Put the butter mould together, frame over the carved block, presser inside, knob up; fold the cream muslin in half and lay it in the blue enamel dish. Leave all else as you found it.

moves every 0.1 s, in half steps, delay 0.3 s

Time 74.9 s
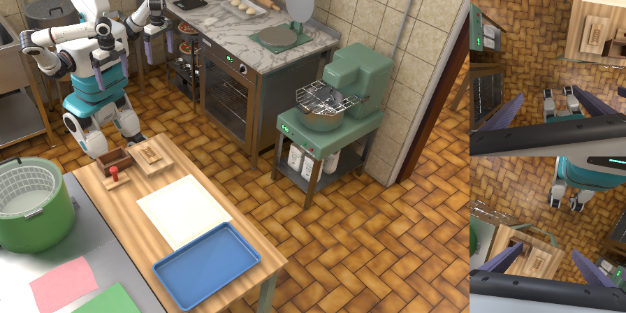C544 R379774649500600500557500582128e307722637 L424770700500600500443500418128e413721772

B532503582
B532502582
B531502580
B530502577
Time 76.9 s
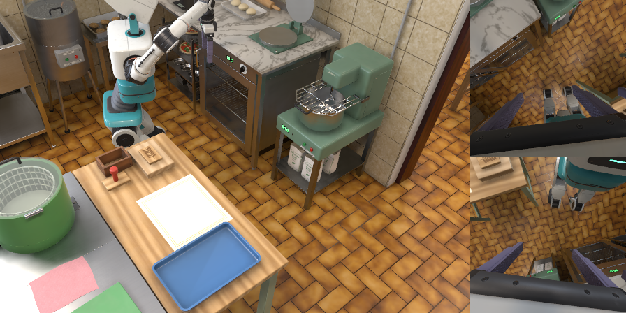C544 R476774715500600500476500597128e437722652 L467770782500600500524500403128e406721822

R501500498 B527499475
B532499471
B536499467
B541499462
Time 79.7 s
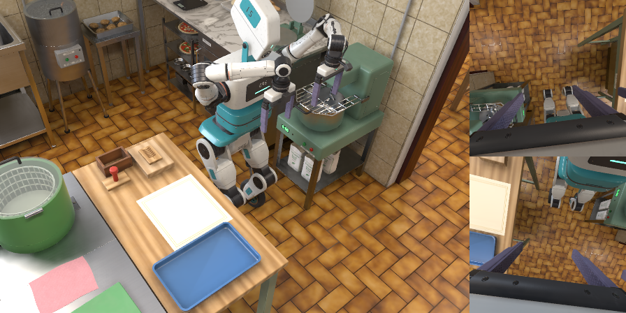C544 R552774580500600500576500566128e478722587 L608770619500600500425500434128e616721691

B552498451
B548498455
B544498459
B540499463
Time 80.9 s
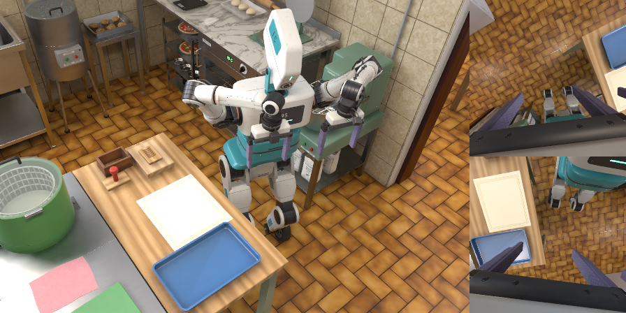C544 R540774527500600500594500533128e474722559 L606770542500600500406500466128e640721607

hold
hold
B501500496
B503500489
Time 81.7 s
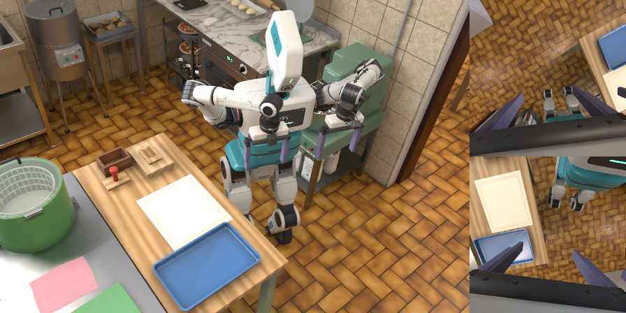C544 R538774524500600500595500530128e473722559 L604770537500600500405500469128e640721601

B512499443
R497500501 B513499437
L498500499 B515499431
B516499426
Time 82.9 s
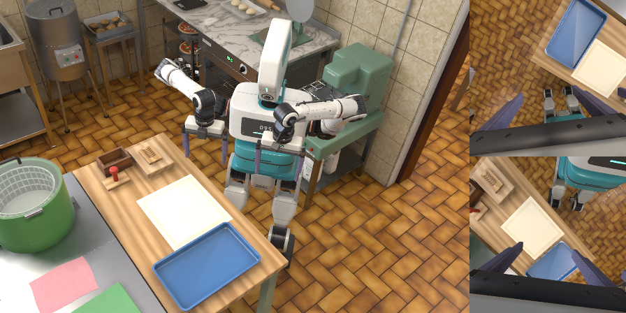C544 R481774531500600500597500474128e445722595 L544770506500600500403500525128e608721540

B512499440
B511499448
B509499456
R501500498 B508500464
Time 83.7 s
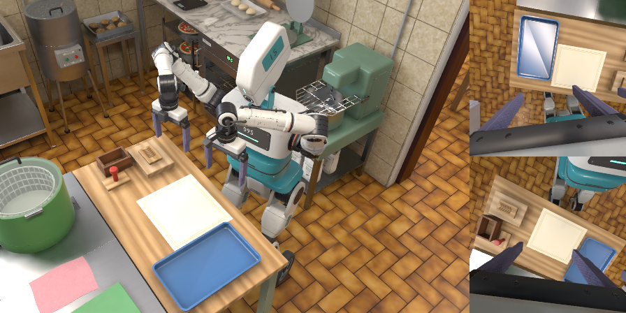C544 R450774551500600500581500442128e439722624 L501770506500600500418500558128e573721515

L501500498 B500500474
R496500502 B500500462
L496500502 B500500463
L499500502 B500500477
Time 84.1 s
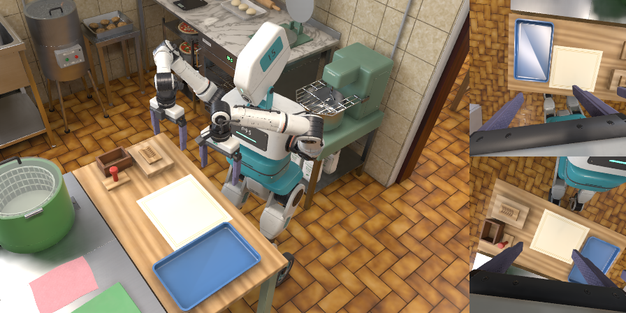C544 R448774554500600500579500439128e440722627 L497770507500600500421500561128e569721513

hold
R502500497
L501500498
R500500500
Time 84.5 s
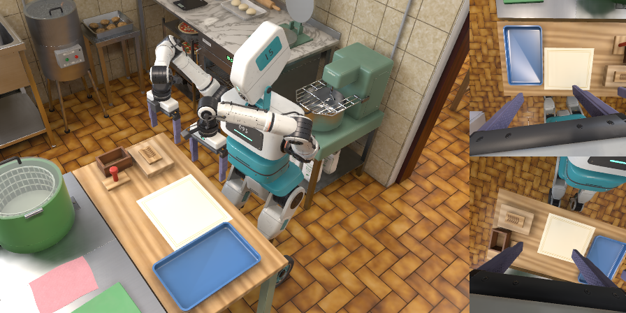C544 R443774564500600500573500431128e442722637 L487770512500600500427500569128e560721511

hold
hold
hold
B505500500
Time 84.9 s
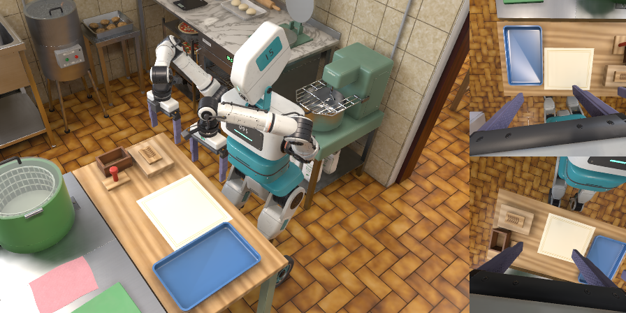C544 R443774563500600500573500431128e442722637 L487770512500600500427500568128e560721511

B515500500
B523500500
B522500500
hold
hold
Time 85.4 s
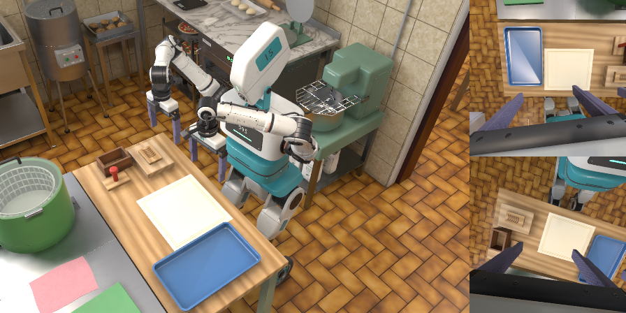C544 R442774562500600500573500431128e441722635 L486769511499600500427500568128e559721509

hold
hold
hold
hold
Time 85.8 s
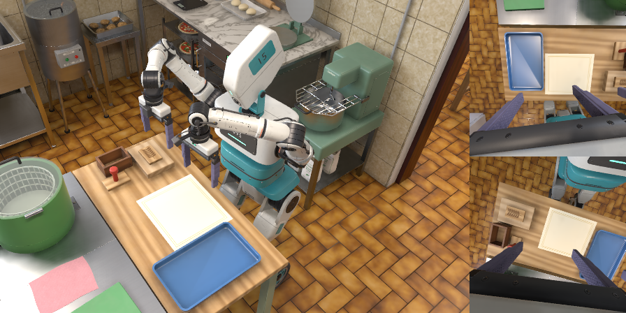C544 R438774557500600500573500431128e437722631 L481770506500600500427500568128e554721505

hold
R481516512500502500500
R460534523
R444546534500504500500
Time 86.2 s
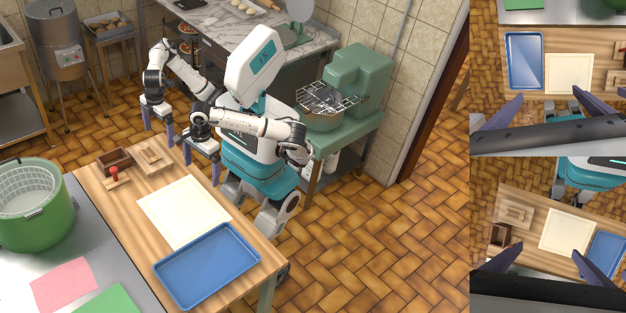C544 R438774557500600500573500431128e437722631 L482770506500600500427500568128e555721505

R435552540500504500500e456548541
R430556542500504500500e458552542
R428558540500504500500e468546541
R430558542500506500500e476540539
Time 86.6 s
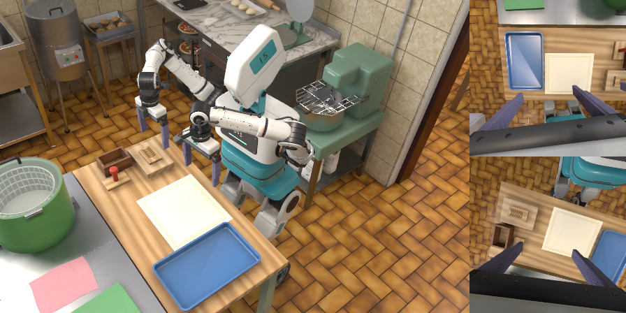C544 R431780562500600500572500430128e433726636 L482770506500600500427500568128e555721505

R432556543e473550537
R432558543502504501500e472558534
R430558542501506503497e477552533
R429556543501506503500e486542531
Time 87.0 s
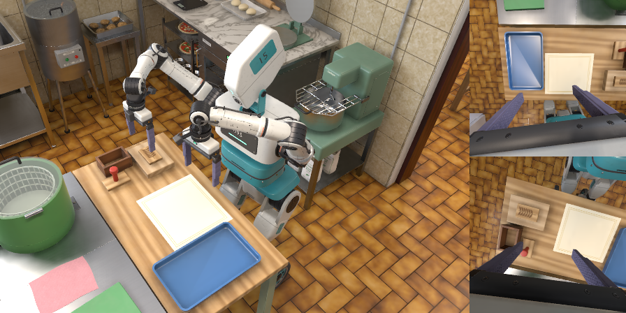C544 R415793571501600500569499428128e425737645 L482770506500600500427500568128e555721505

R430556542500504500500e487544529
R430558542500504500500e485550524
R430558542499506502500
R430556542499506502500
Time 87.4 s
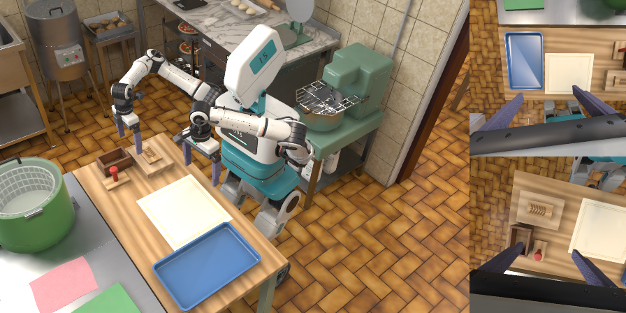C544 R400805580500600500566500425128e420748652 L482770506500600500427500568128e555721505

R433558541502504501500e492540514
R439566535502504501500
R450572528
R470562519499502502500e495534509
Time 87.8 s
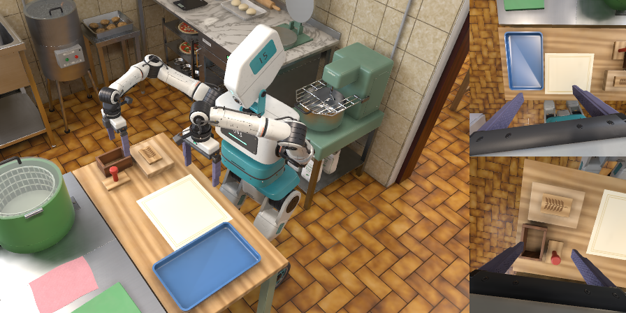C544 R385818590501600499564499423125e418758657 L482770506500600500427500568128e555721505

R488548509
R496526502
R500508500
hold
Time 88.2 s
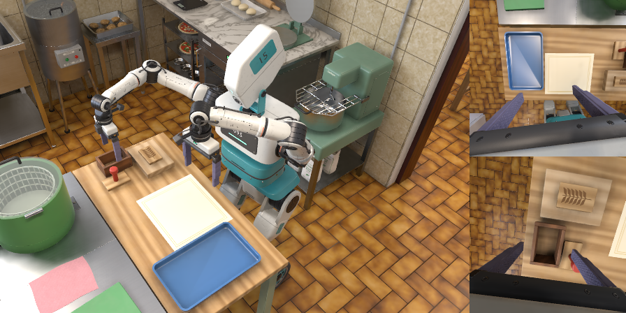C544 R374832596501600500562499421125e416766659 L482770506500600500427500568128e555721505

hold
R501520498
R503542499
R503548499
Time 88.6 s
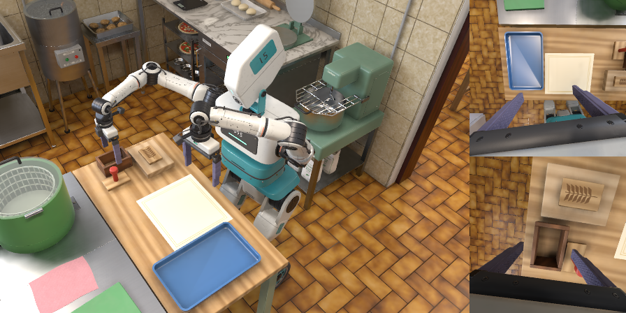C544 R374836596500600500562500421125e416767659 L482770506500600500427500568128e555721505

R501540498
R501522498
hold
hold
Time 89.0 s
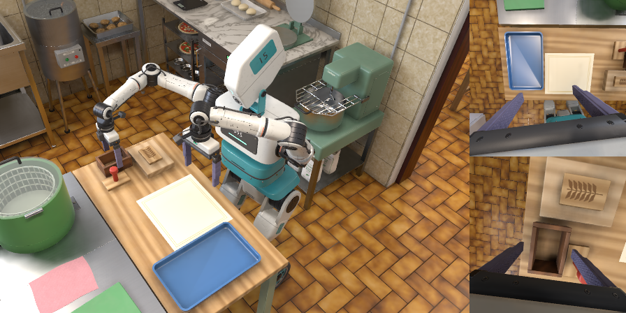C544 R374843596500600500562500421125e415769659 L482770506500600500427500568128e555721505

R500500500500500500460
R500500500500500500460
R500500500500500500460
hold
R500500500500500500460
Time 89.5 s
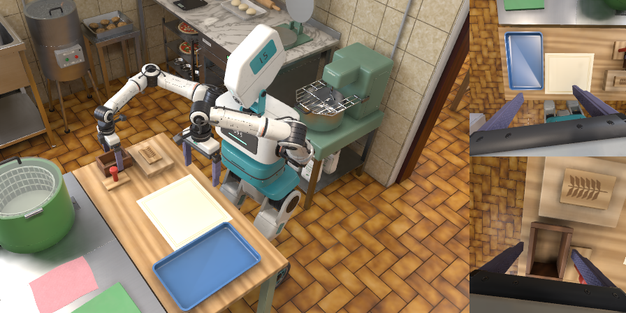C544 R375846596500600500562500421125e415770659 L482770506500600500427500568128e555721505

R500500500500500500460
R500500500500500500490
R500500500500500500490
R500500500500500500490
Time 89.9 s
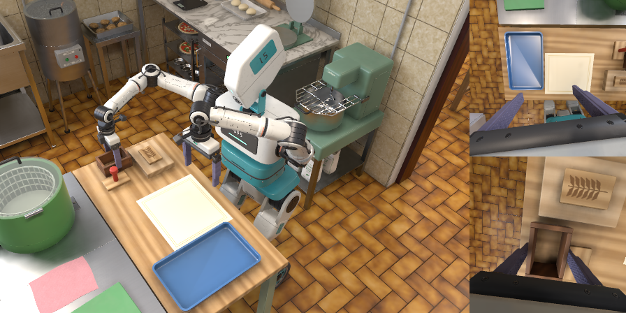C544 R375845596500600500562500421092e415770659 L482770506500600500427500568128e555721505

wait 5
R500470500500504500500
R500438500500508500500
R500412500500514500500
R503404502500520500500
R514418504500526500500e506472501
R525444506500530500500
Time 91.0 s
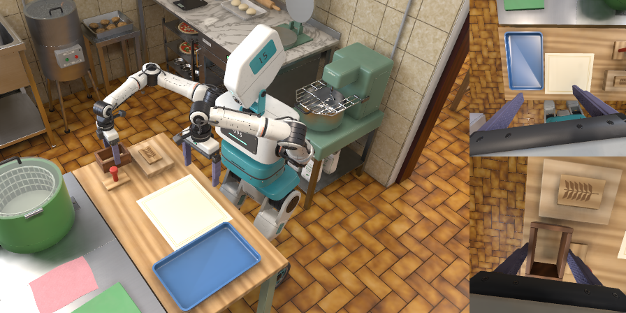C544 R375837596500600500558500419092e415769660 L482770506500600500427500568128e555721505

R526472507502534501500
R528488508501536498500
R530496509501536498500
R533500511500536500500
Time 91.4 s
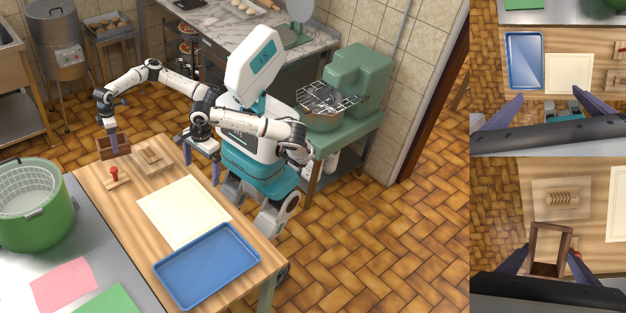C544 R378822597499600499540500408092e417764661 L482770506500600500427500568128e555721505

R534500509500536500500
R536498510498536499500
R536498510498536499500
R536500510500536500500
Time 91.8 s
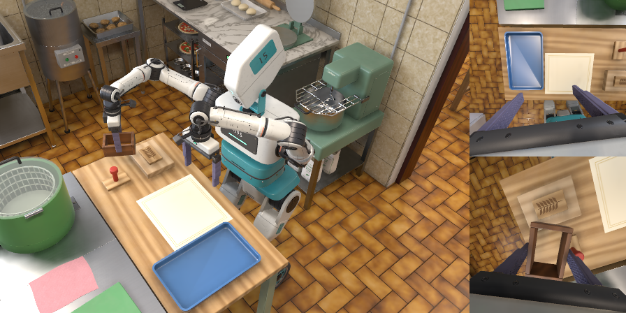C544 R385821599499600500514500401092e418765665 L482770506500600500427500568128e555721505

R534500509501538498500
R534498509501538498500
R536498510501536498500
R537500509500536500500
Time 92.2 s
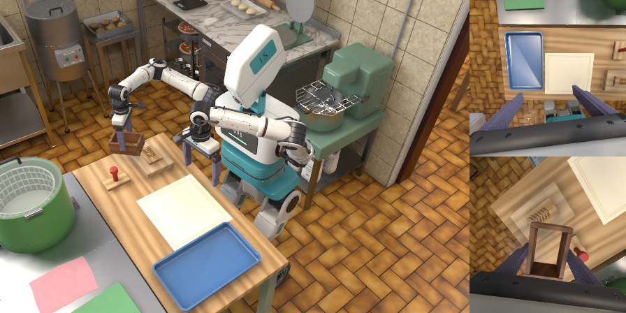C544 R393821601499600500486500401092e420768669 L482770506500600500427500568128e555721505

R536500510498536499500
R536498510498536499500
R536498510500536500500
R534500509501536498500
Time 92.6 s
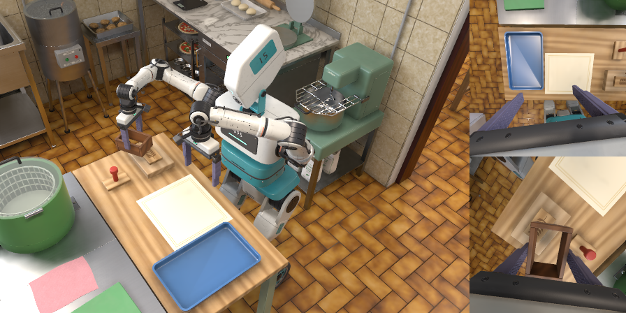C544 R400821603499600500459500409092e422770673 L482770506500600500427500568128e555721505

R528500508501536498500
R524504507500536500500
R526516507500530500500
R530530509499522497500
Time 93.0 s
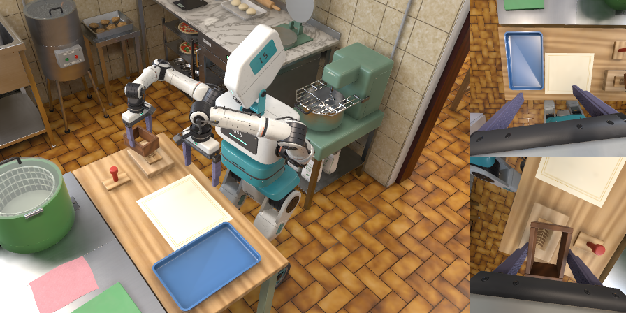C544 R408821605500600500436500423092e423773676 L482770506500600500427500568128e555721505

R520542505501512498500
R508544502500504500500
R503528499
hold
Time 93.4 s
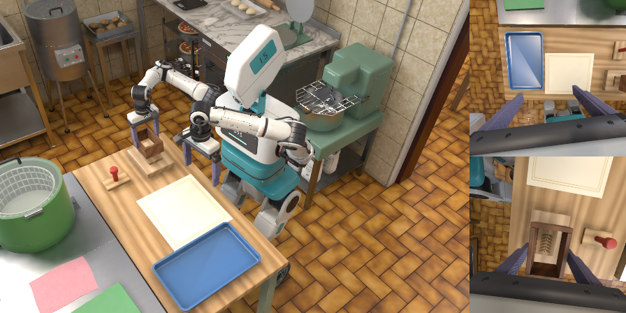C544 R413826607500600500422500438092e425776678 L482770506500600500427500568128e555721505

R500500500
hold
R500502500
R503514499
R503526499
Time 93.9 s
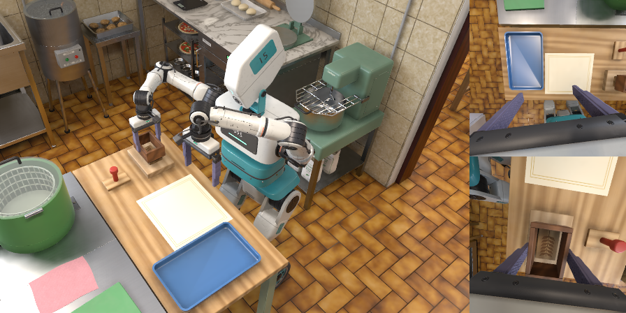C544 R414831607500600500421500438092e426778680 L482770506500600500427500568128e555721505

R503532499
R502530501
R500518500
hold
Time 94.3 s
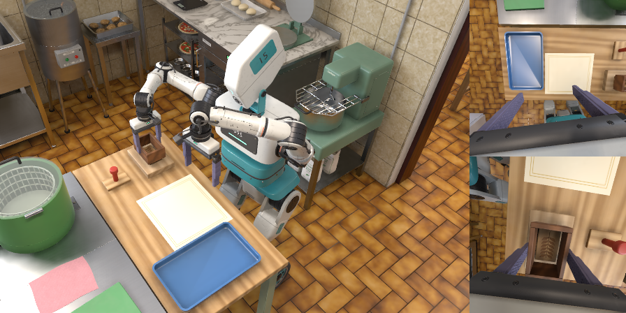C544 R414834607500600500421500438092e426779680 L482770506500600500427500568128e555721505

R500502500
hold
R500502500500500500520
hold
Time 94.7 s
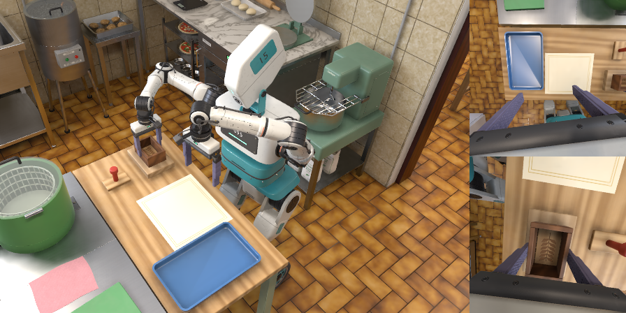C544 R415838607500600500421500438092e426780681 L482770506500600500427500568128e555721505

hold
hold
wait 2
R500496500
R500474500
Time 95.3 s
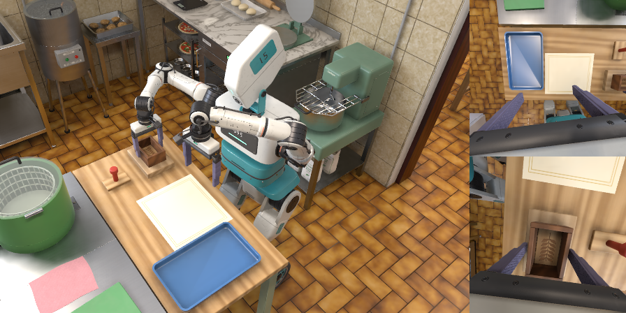C544 R414838607500600500421500438112e426780681 L482770506500600500427500568128e555721505

R498452496500500500497
R486442484
R470446468
R451466449
